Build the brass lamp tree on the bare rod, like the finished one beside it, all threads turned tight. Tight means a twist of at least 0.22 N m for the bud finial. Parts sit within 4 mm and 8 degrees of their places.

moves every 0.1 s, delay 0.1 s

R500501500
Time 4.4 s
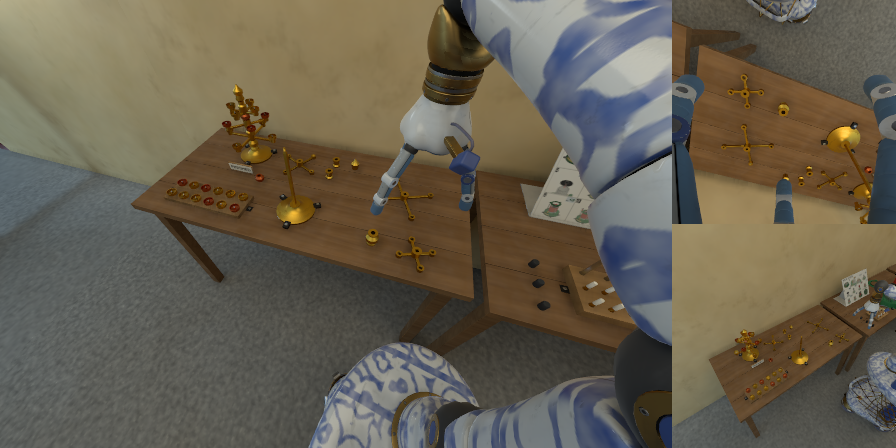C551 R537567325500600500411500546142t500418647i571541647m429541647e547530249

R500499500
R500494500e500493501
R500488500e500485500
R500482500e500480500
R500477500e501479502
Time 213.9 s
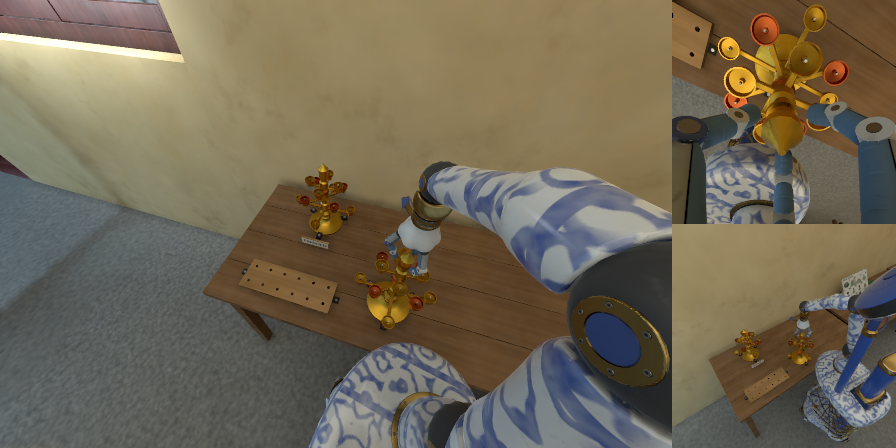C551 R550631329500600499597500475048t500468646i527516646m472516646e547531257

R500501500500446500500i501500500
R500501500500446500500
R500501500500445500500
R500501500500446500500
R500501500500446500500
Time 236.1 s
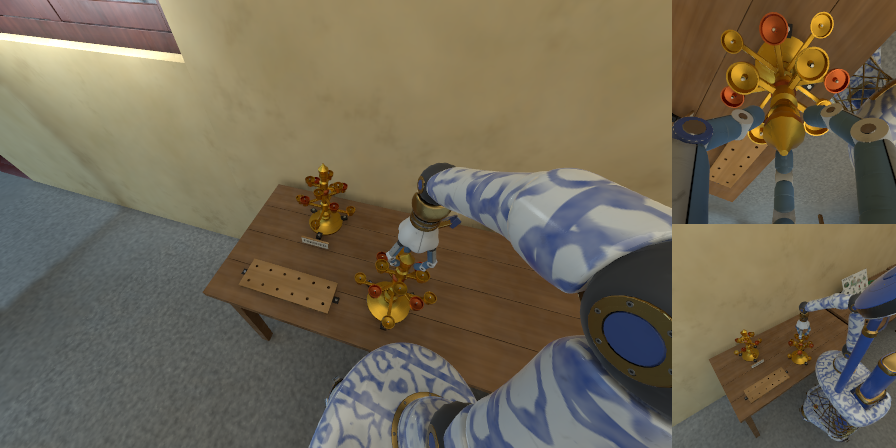C551 R549632329501600500477500403041t500472646i524514647m475515646e549531258

R500501500500514500500t500504500i495497499m503498500
R500501500500523500500t500505500i499499499m503498500
R500501500500534500500t500499500m503498500
R500501500500542500500t500501499i497499499m501500500
R500501499501548500500t500507497i489495496m507496497
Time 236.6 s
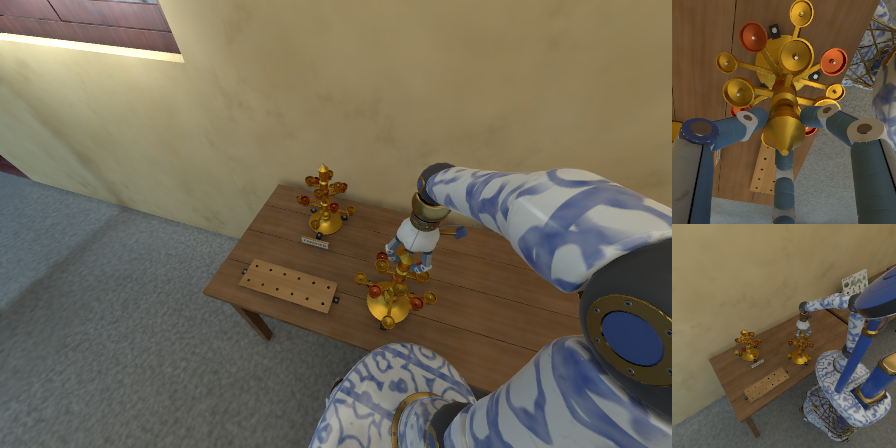C551 R549632329501600499438500421035t500475647i522512647m478513647e549531258

R500501500501552500500t500514495i483491493m514491494
R500501500500554501500t500517493i479489490m518488490
R500501500500554501500
R500501500500555500500
R500501500500554500500i481489490
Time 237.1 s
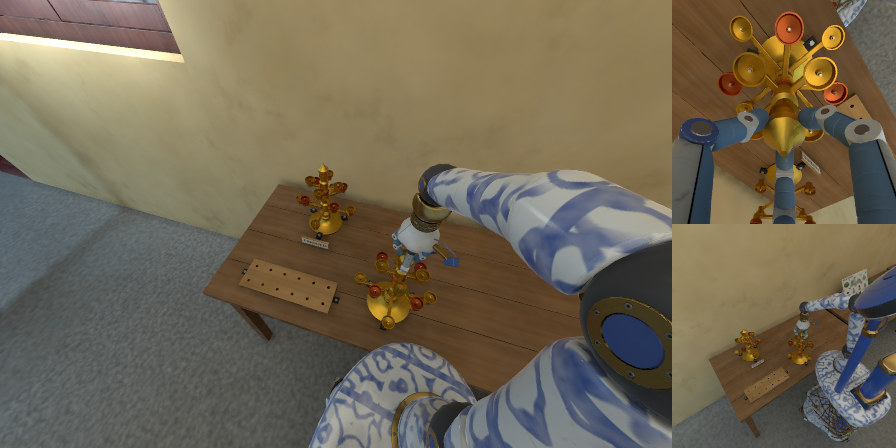C551 R550632329500600500400500508032t500477646i520511646m479513646e549531257

R500501501500554500500
R500501501500554500500
R500501500500554500500
R500501500500554500500
R500501500500554500500
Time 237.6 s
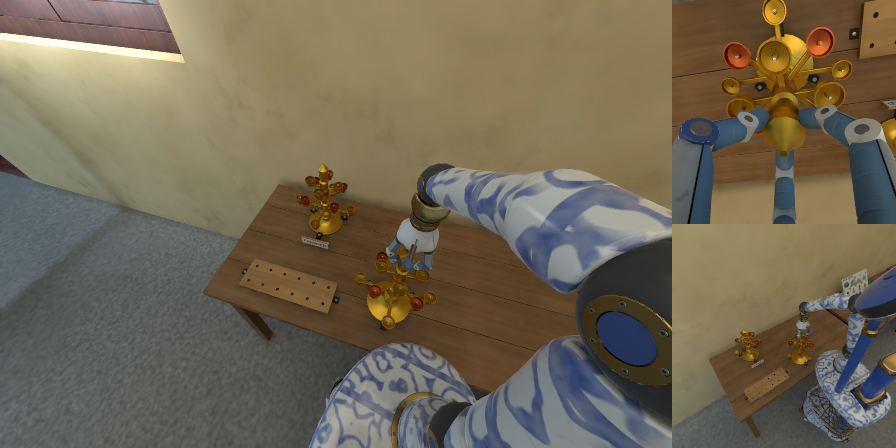C551 R549632329501600499455501589031t500477646i520511646m479513646e549531258

R501501500501554500500
R501501500501554500500
R500501500500554500500
R501501500500554500500m516488491
R501501500501554500500
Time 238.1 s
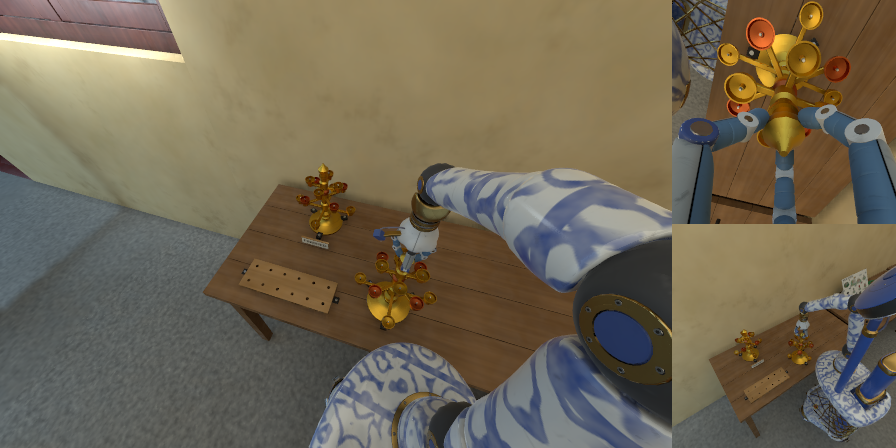C551 R549632329501600499552500585031t500476646i521511646m479513646e549531258

R500501500501554500500
R500501500500554500500
R501501499500554500500e496500498
R500501499500554500500
R500501499500554500500
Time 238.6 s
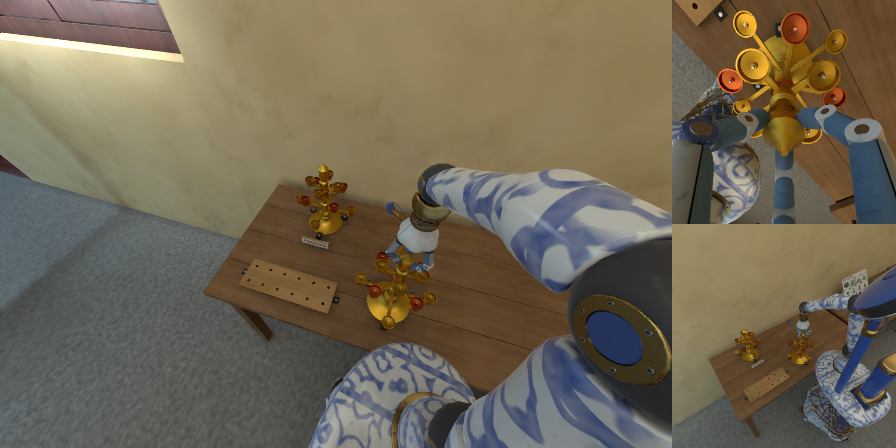C551 R549632329500600500600500500031t500477646i520511646m479512646e548531257

R500501499500554500500
R500501499500555500500
R500501499500553500500
R500501499500549500500
R500501499500542500500
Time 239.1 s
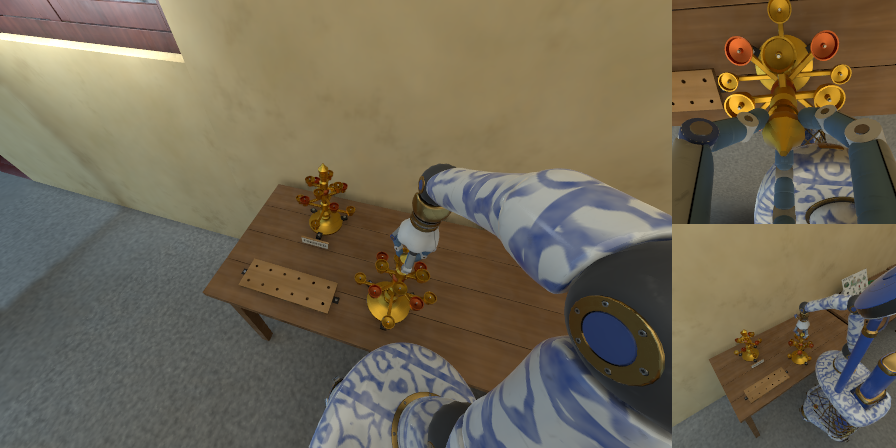C551 R550632329500600500554500416031t500476646i520511646m479512646e547531257

R500501500500532500500
R500501500500522500500
R499501500500512500500t500513495i484491493m514489493
Rt500511496i487493494m511491494
hold
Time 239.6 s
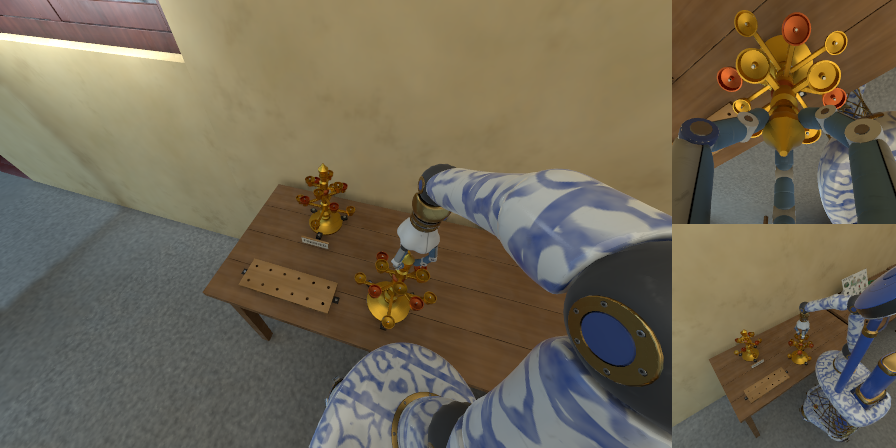C551 R549632329500600500512500401032t500476646i521511646m479512646e547531257

Rt500512495i485491493m513489493
R500501500t500510496i488493495m511491495
Rt500503499i496498499m504497499
R500500500t500499500i501500500m500501500
R500500500500497500500t500499500i501501500m499501500
R500501500500494500500t500498500i501501500m498501500
R500501500500486500500t500498500i502501500
R500501500500477500500t500495500i505503500m495502500
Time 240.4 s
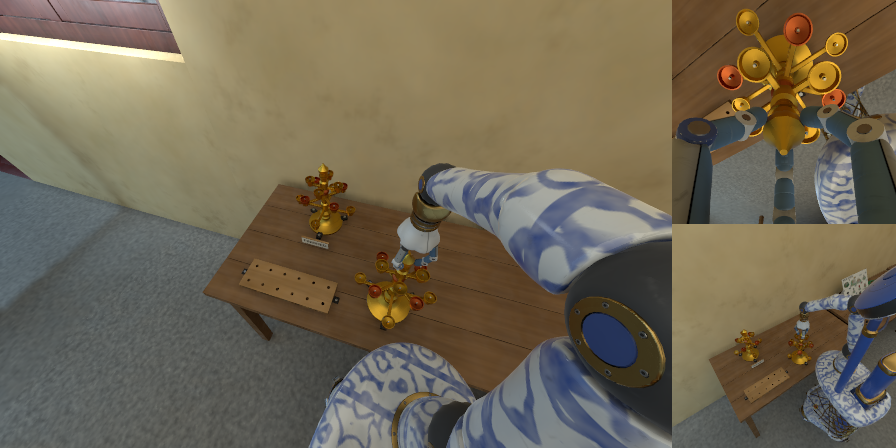C551 R550632329500600500516500401036t500474647i522513647m477514647e547531257

R500501500500467500500t500495500i505503500
R500501500500458500500t500496500
R500501500500451500500m498501500
R500501500500447500500
R500501499500446500500
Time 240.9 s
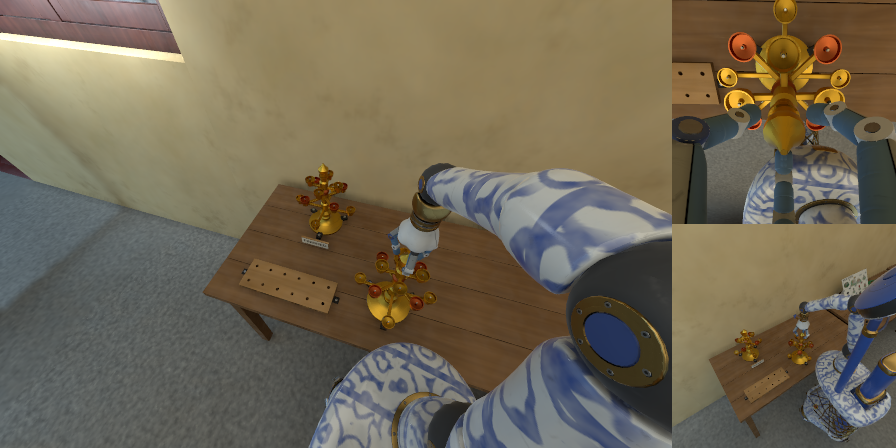C551 R549632329500600500574500433048t500468647i528515647m472516647e547531257

R501501499500446500500
R501501500500446500500
R500501501500446500500
R500502500500445500500
R500502500500446499500
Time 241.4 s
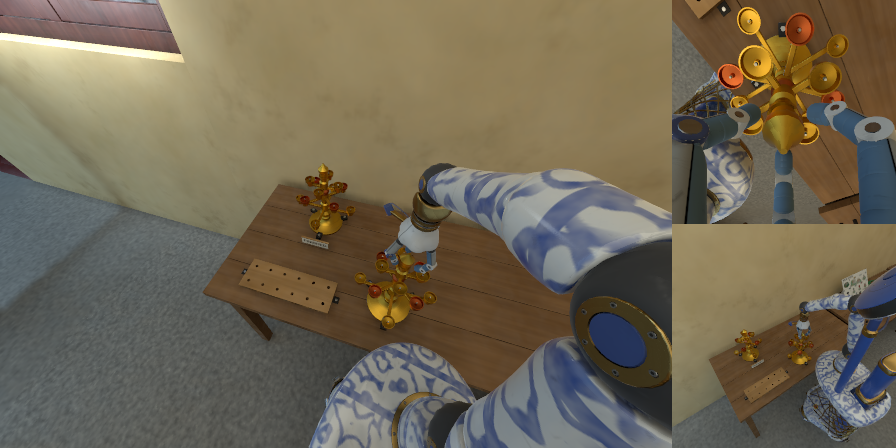C551 R549632329500600500596500528048t500468647i528516647m472516647e548531257

R500501500500446499500
R500501500500446500500
R500501500499446500500
R500501500499445500500
R500501500500446500500
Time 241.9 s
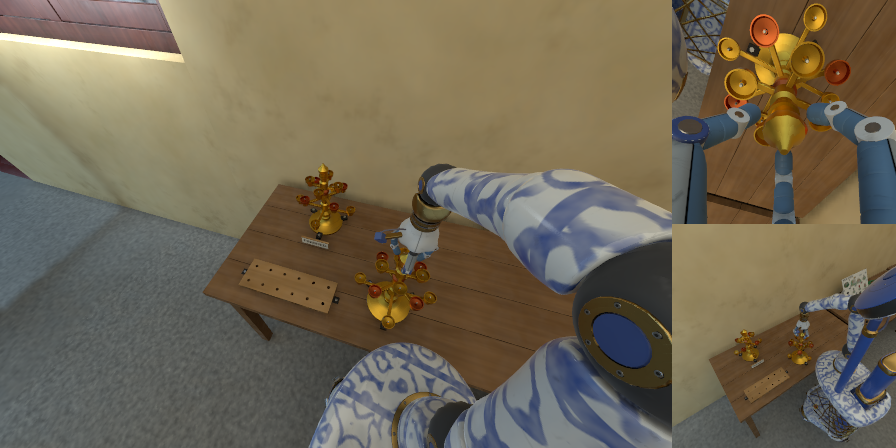C550 R549632329501600500526500596048t500468647i528516647m472516647e548531258

R500501500500446500500
R500501500500446500500
R500501500500446500500
R500501499500446500500
R500501500500446500500
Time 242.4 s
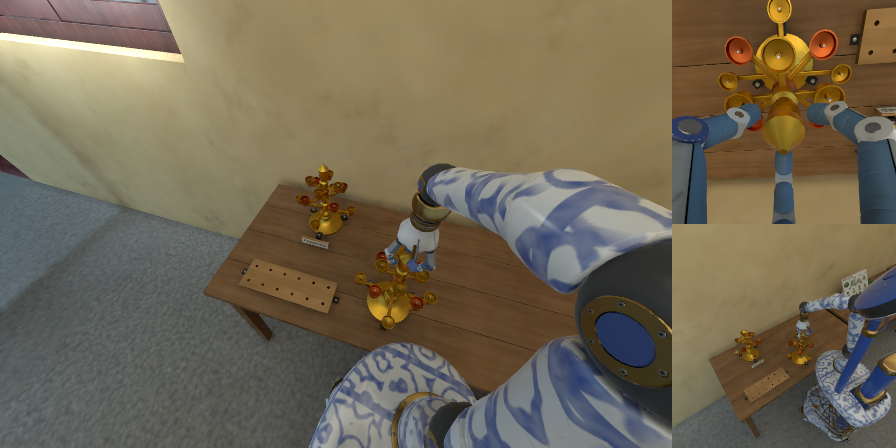C551 R549632329500600500431500573048t500468647i528516647m472516647e549531257

R500501500500446500500
R500501500500446500500
R500501500500446499500
R500501500500445499500
R500501500500445500500
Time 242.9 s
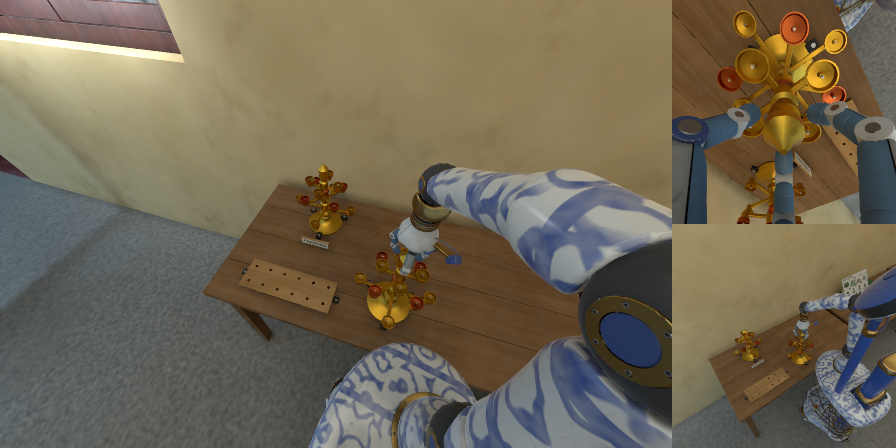C550 R549632329500600500402500479048t500468647i528516647m472516647e549531257

R500501500500447500500
R501501500500451500500
R500501500500458500500
R500501500500468500500
R500501499500478500500
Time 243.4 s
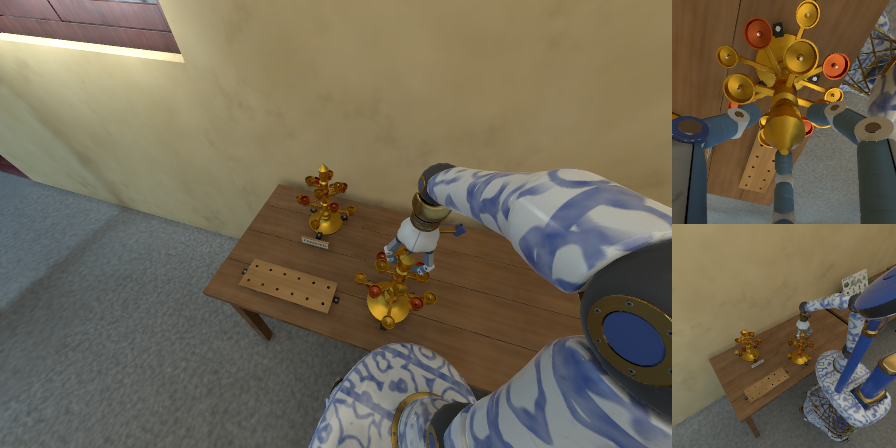C551 R549632329500600500459500409048t500468647i528516647m472516647e550531258

R500501499500488500500
R500501500
hold
hold
Rt500503500i497498500m503499500
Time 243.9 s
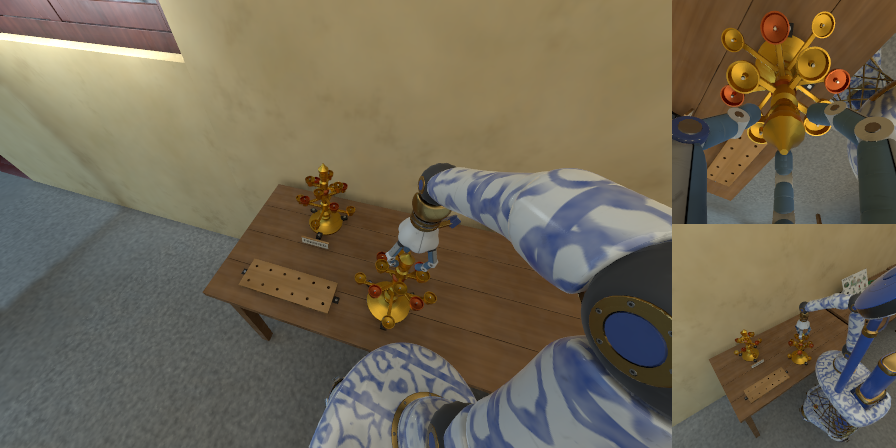C551 R549632329500600500479500402048t500468647i528516647m472516647e550531257

R501501500500501500500t500506500i495497500m504498500
R501501500500503500500i495497500m504498500
R500501500500506500500t500505500i495497500m504497500
R500501500500513500500t500505500i495497500m504497500
R500501500500522500500t500505500i495497500m504498500
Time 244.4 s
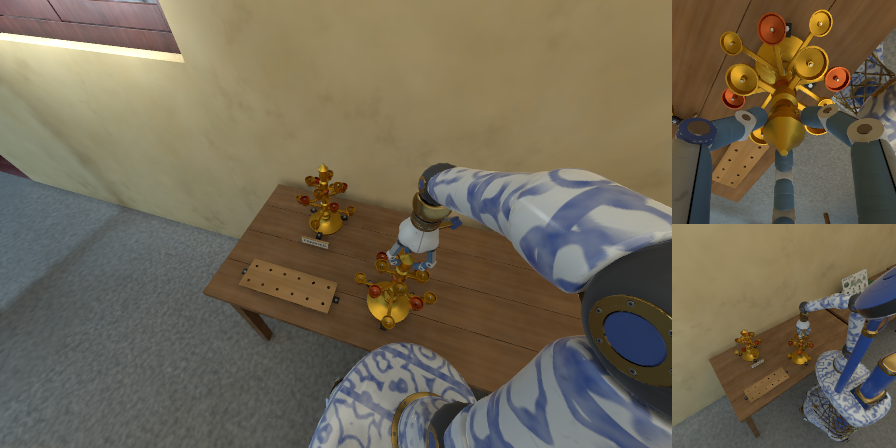C551 R550632329500600500472500404036t500475647i522512647m477513647e550531258

R500502500500532500500t500501500i497499499m501499500
R500502500500541500500t500510495i485493493m513492494
R500502500500547500500t500520490i474487484m524485486
R500501500500550500500t500526486i467483477m531481479
R500501500500552500500i468483478m530482480
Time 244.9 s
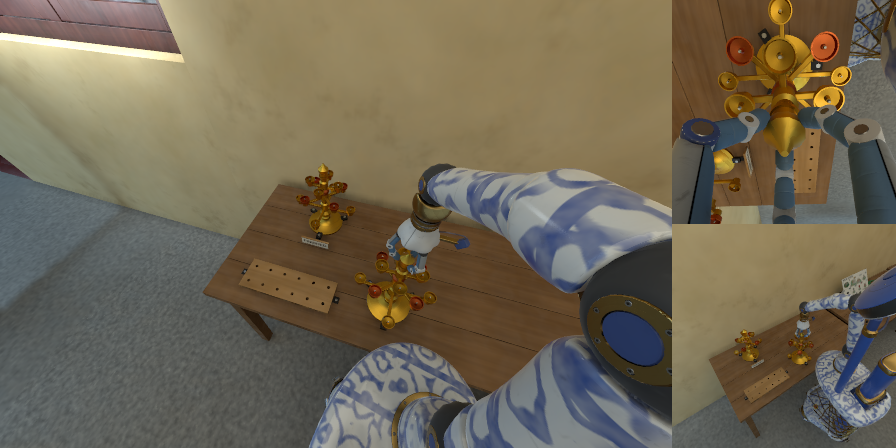C551 R550632329500600500416500446031t500478646i520511646m479513646e549531258

R500500500500552500500t500524487i468483479
R500500500500552500500
R500500501500551500500
R500500501500546500500
R500500501500540500500
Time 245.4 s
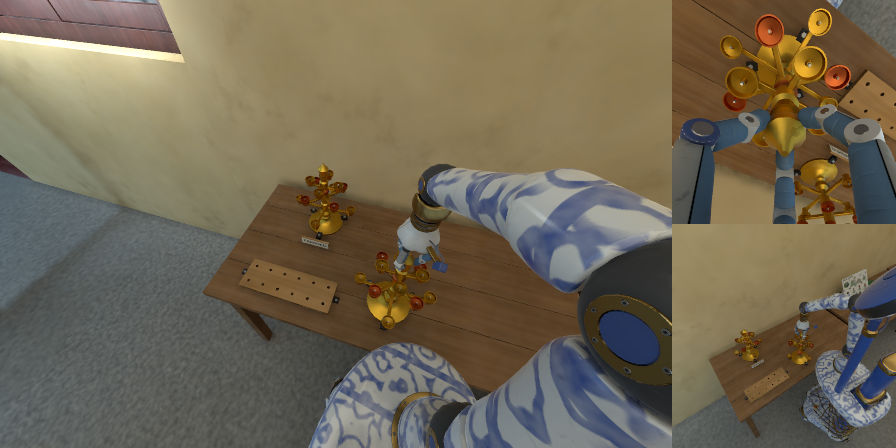C550 R550632329500600499407501538030t500478646i521511646m480513646e549531258

R500500501500534500500
R500500501500530500500
R500500501501528500500i467484479m528481481
R501500501501528500500
R501500501500528500500
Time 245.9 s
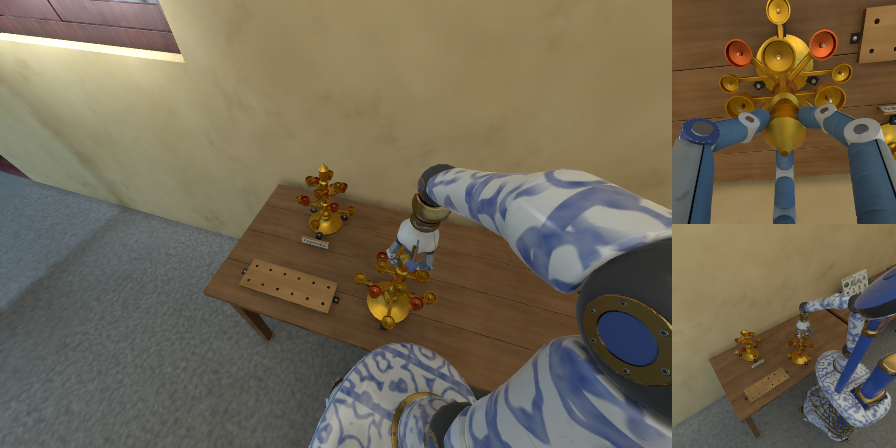C550 R550632329500600500445500584030t500478646i521510646m480513646e549531258

R501500501500528500500
R501500501500528500500
R501500501500528500500
R501500501500528500500
R501500501501528500500i466486479m527480481
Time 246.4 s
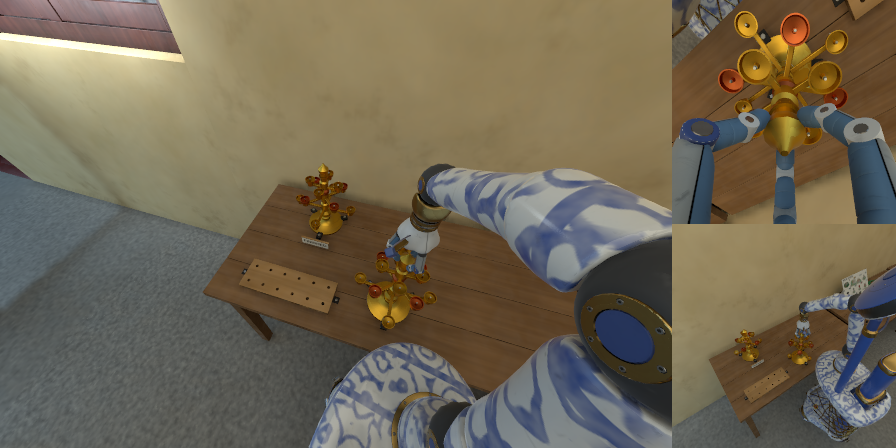C551 R550632329500600499495501600030t500477646i521509646m481513646e549532258

R501500501501528500500
R501500501500527500500
R501500501500520500500
R501500501500513500500i465488478m525479481
R500501500500498500500
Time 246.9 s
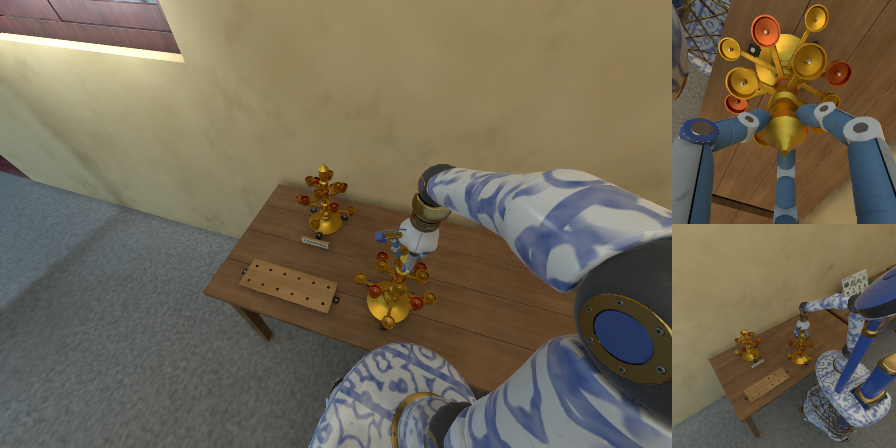C550 R550632329500600499537500593031t500477646i522508646m481514646e549531258

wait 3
Ri465488478m526478481
Rt500519491i472490485m521484487
Rt500507498i490497497m507494497
Rt500499500i501500500m499500500
Rt500499500i501501500m499500500
Rt500499500i501501500m499500500
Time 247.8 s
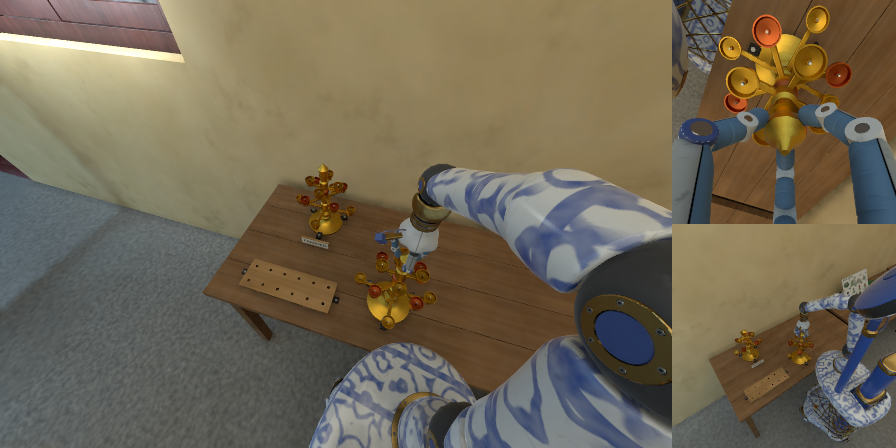C550 R549632329500600500534500594034t500475647i523510647m479514646e549531258

R500501500t500498500i501501500m498501500
Rt500495500i504504500m495502500
Rt500488499i509508499m490505500
Rt500484500i512509499m486507500
Rt500483500i514510500m484508500
Rt500483500i515510500m483509500
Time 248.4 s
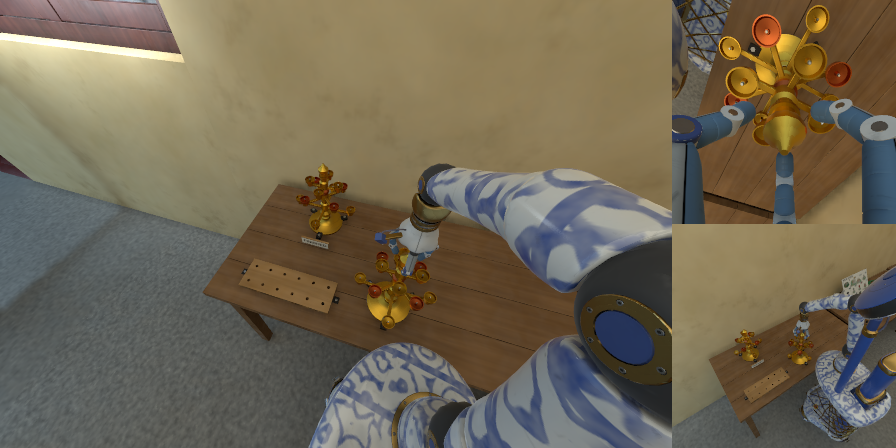C551 R549632329500600499534500594062t500460646i534519646m467520647e549531258

Rt500487500i512507500
hold
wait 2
Ri501501500
R500500500
R500496500
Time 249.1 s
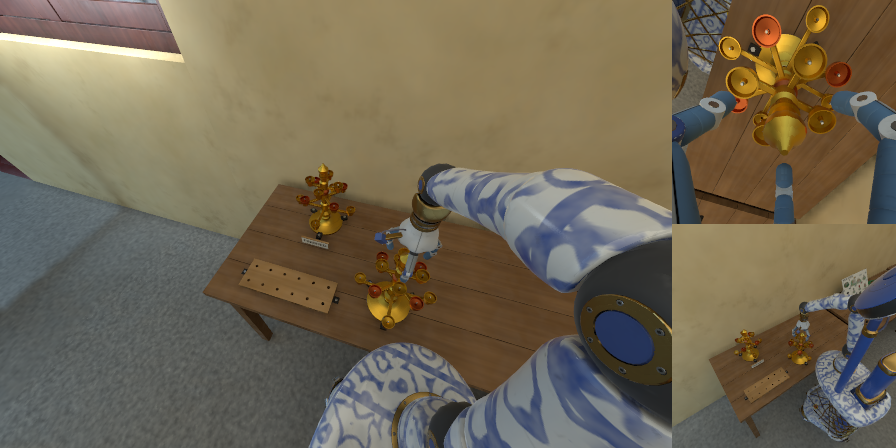C551 R549632329500600499534500594093t500445647i547527646m453527646e549531258

R500491500
R500481500
R500473499
R498470493
R496472486
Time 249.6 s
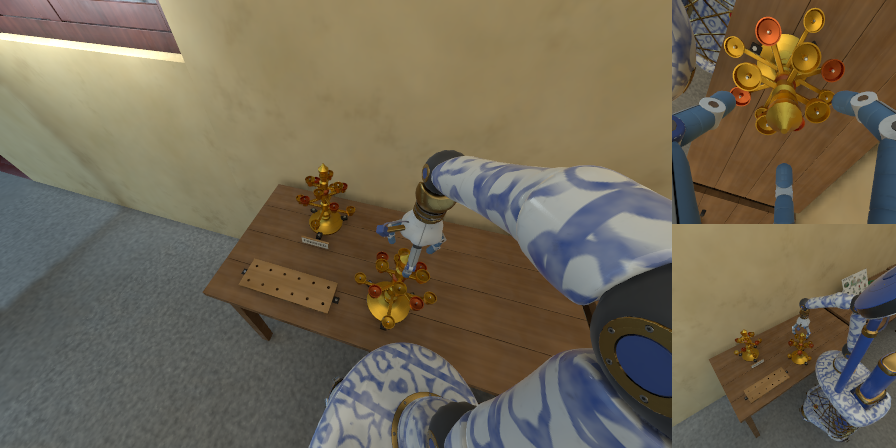C551 R549624329500600500534500594094t500445647i548527647m453527646e549531254

R493477479
R492481475
R493485477
R494489482
R496493489
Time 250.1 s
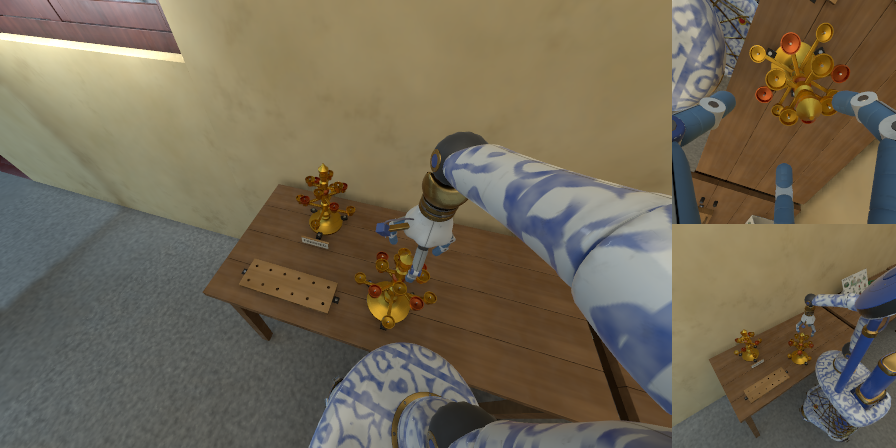C550 R546611319500600500534500594094t500445647i548527647m453527646e548530239

R498496493
hold
hold
hold
R500501500
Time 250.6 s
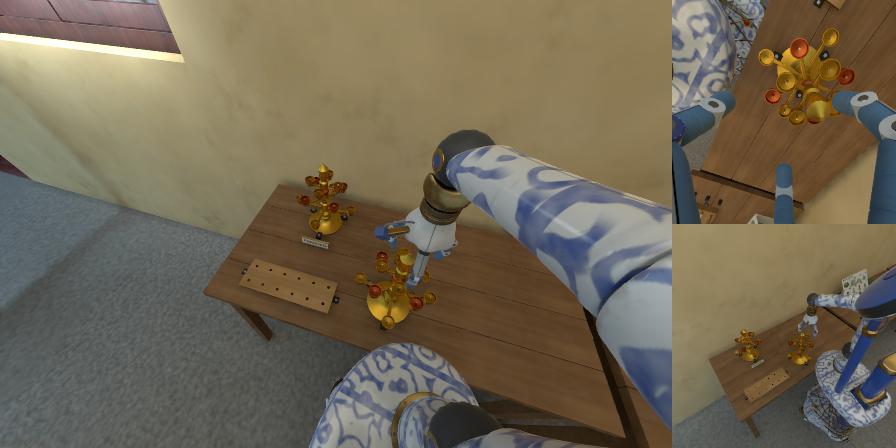C550 R545609315500600500534500594094t500445647i548527647m453527646e548530235

hold
hold
hold
hold
hold
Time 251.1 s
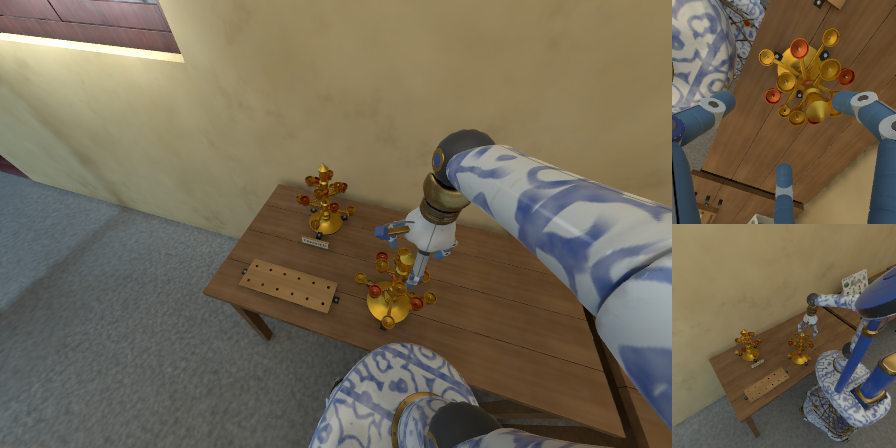C551 R545609315500600499534500594094t500445647i548527647m453527646e548530235

hold
hold
hold
hold
hold
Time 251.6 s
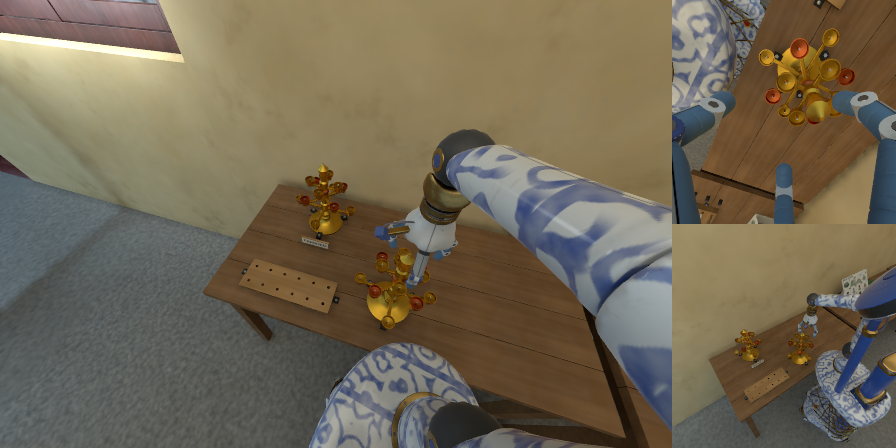C551 R545609315500600499534500594094t500445647i548527647m453527646e548530235

done
